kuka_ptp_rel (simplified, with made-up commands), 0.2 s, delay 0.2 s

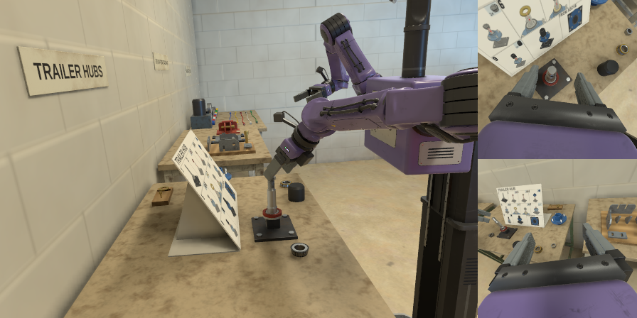R joints 152 4 -86 132 135 -140 87, 300 -469 319, 87 39 -30, 41 -91 1, 94. L joints 125 67 56 137 64 51 19, 456 126 182, 48 -44 -76, -68 -73 -1, 72. Torso joints 765. Base. Camera 511 990 461, 6 -96 -26, -100 -4 -7

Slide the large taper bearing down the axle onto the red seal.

R: PTP_REL {A1 0.02, A2 0.03, A3 0.00, A4 -0.06, A5 -0.01, A6 0.01, A7 0.04}
L: PTP_REL {A1 -1.71, A2 -10.49, A3 3.53, A4 -6.73, A5 2.40, A6 0.86, A7 1.91}
L: GRIP(76.5)
